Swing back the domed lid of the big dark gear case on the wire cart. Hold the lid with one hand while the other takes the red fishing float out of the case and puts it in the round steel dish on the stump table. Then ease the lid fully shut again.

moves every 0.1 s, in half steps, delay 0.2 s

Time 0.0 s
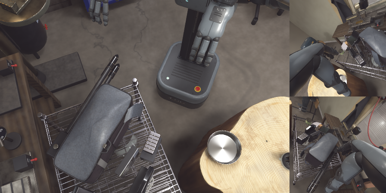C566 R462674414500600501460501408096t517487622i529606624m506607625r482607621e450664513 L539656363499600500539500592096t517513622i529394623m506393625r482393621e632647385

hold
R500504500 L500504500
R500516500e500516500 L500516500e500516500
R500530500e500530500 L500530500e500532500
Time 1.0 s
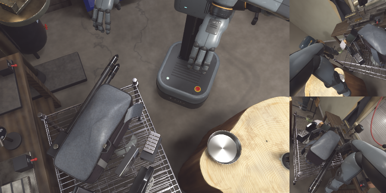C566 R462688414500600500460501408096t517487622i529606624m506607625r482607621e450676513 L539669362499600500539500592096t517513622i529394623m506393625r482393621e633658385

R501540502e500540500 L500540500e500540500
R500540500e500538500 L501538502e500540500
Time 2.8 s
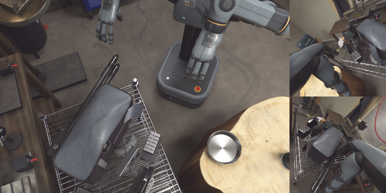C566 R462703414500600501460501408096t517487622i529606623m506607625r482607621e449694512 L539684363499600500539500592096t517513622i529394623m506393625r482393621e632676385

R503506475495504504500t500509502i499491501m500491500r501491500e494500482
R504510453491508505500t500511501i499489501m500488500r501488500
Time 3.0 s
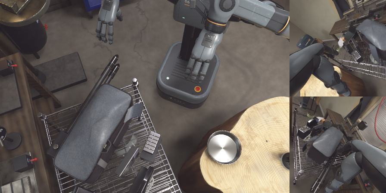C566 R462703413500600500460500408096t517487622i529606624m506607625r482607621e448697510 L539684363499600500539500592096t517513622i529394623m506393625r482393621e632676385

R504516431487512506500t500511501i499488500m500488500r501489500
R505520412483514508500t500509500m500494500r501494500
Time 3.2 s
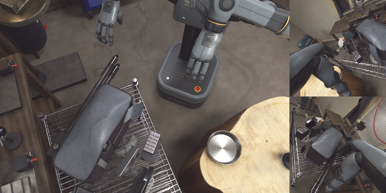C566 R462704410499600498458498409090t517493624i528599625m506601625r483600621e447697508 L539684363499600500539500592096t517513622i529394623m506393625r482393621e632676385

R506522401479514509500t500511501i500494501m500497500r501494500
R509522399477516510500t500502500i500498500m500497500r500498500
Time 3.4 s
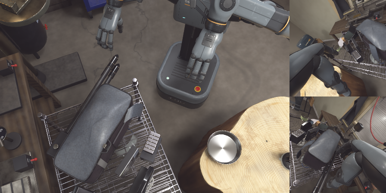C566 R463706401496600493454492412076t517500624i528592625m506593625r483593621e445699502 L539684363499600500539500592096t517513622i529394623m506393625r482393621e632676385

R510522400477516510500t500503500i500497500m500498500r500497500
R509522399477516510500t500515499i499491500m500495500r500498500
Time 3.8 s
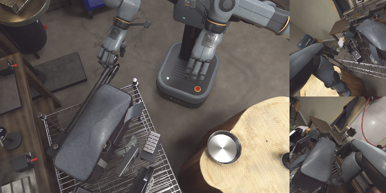C566 R465711376486596477444473422063t517509624i527586625m506590625r484589621e442707477 L539684363499600500539500592096t517513622i529394623m506393625r482393621e632676385

R506524398479516512500t500492500
R506524398477516510500
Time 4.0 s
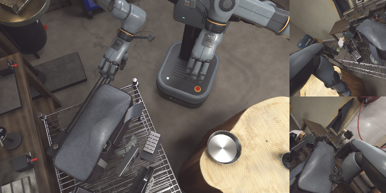C566 R465713367482594473441467426058t517511624i527585625m506588625r484588621e443708472 L539684363500600500539500592096t517513622i529394623m506393625r482393621e632676385

R506524398477516510500
R506526398477516510500
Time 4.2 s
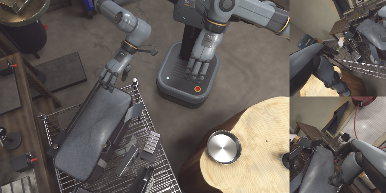C566 R466716355476591467439459432065t517506624i527588625m506588625r484588621e446709463 L539684363500600500539500592096t517513622i529394623m506393625r482393621e632676385

R508526397477516510500e544498430
R506530398479516509500e551478432
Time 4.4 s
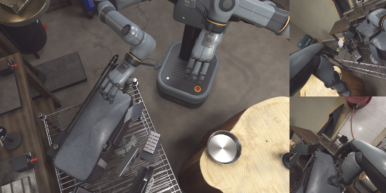C566 R467718344470587462436452440066t517506624i527588625m506588625r484588621e449711454 L539684363499600500539500592096t517513622i529394623m506393625r482393621e632676385

R503538404479516509500e558470434
R499550412481514508500e561476439
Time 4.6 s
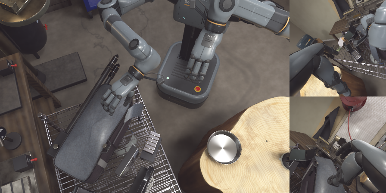C566 R468721332465583457435445447066t517506624i527588625m506588625r484588621e454711446 L539684363500600500539500592096t517513622i529394623m506393625r482393621e632676385

R491564431487510506500e554490449
R487572452491506502500e543496464
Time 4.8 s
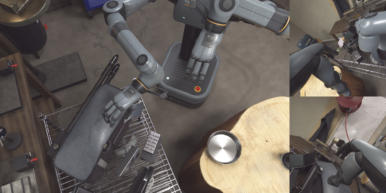C566 R468725322459578453434439455066t517506624i527588625m506588625r484588621e461707438 L539684363499600500539500592096t517513622i529394623m506393625r482393621e632676385

R486564473e527498479
R489546489497500500500e514498489
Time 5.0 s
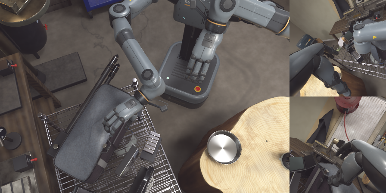C566 R467734313456575451434436461066t517506624i527588625m506588625r484588621e470705430 L539684362499600500539500592096t517513622i529394623m506393625r482393621e632676385

R493526498
hold
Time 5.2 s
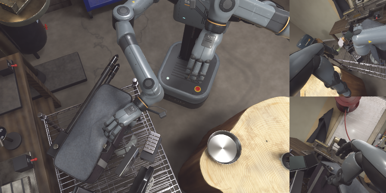C566 R466738312456575451434435461066t517506624i527588625m506588625r484588621e471705429 L539684362499600500539500592096t517513622i529394623m506393625r482393621e632676385

R498502501
hold
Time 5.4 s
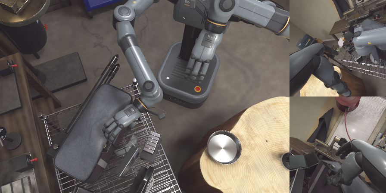C566 R465740312456575450434435461066t517506624i527588625m506588625r484588621e472705429 L539684363499600500539500592096t517513622i529394623m506393625r482393621e632676385

hold
R487514490t500501500m500499500r500499500e509498493
R475528479t500505500i500497500m500495500r500495500e519500488
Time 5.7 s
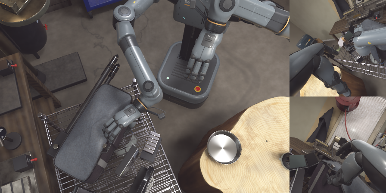C566 R465741312456575450434435461066t517506624i527588625m506588625r484588621e471705429 L539684363499600500539500592096t517513622i529394623m506393625r482393621e632676385

R472532474e524506481
R472534474i500496500m500495500r500495500e526508482
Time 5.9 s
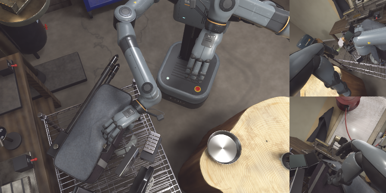C566 R463743310456575450434435461065t517506624i527588625m506588625r484588621e472705428 L539684363499600500539500592096t517513622i529394623m506393625r482393621e632676385

R473528475t500504500i500496500m500495500r500495500e528508481
R480522481i500496500m500495500r500495500e526506485
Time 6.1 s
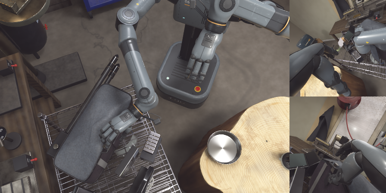C566 R459747307456575451434436461058t517510624i527585625m506584625r484583621e477706425 L539685362499600500539500592096t517513622i529394623m506393625r482393621e632676385

R489512489t500504500i500496500m500495500r500495500
Rt500504500i500495500m500495500r500495500
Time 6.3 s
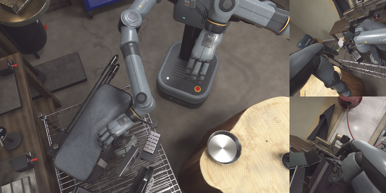C566 R457750304456575450434436461053t517512624i527582625m506580625r484580621e480707423 L539684363499600500539500592096t517513622i529394623m506393625r482393621e632676385

Rt500504500i500495500m500495500r500495500
Rt500504500i500495500m500501500r500495500
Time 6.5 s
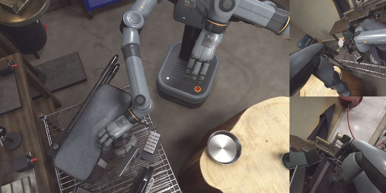C566 R456750304456575450434436461049t517513624i527581625m506578625r485578621e480707423 L539684362499600500539500592096t517513622i529394623m506393625r482393621e632676385

Rt500504500i499494500m500501500r500495500
Rt500504500i499494500r500495500
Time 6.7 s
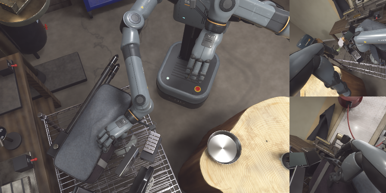C566 R456750304456575450434435461044t517516624i526577625m506577625r485574621e480707423 L539684363499600500539500592096t517513622i529394623m506393625r482393621e632676385

Rt500504500i499494500r500495500
Rt500504500i499494500r500495500 L500500500
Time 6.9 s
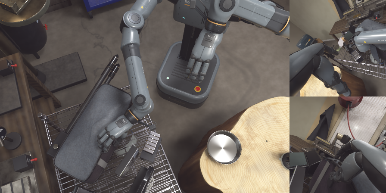C566 R457750304456575450434435461041t517518624i526574625m506578625r485572621e480707423 L539684363499600500539500592096t517513622i529394623m506393625r482393621e632676385

Rt500505500i499494500r500495500
Rt500505500i499493500r500495500
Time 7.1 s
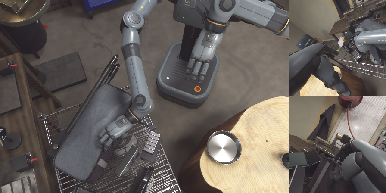C566 R457750304456575450434435461036t517521624i526569625m506578625r486568621e480707423 L539684363499600500539500592096t517513622i529394623m506393625r482393621e632676385

Rt500505500i499493500r500495500
Rt500505500r500495500
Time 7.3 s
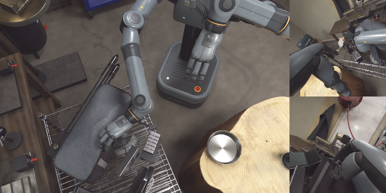C566 R457750304456575450434435461031t517524624i525565625m506578625r486565621e480707423 L539684363499600500539500592096t517513622i529394623m506393625r482393621e632676385

Rt500505500i500499499r500495500
Rt500505500r500494500
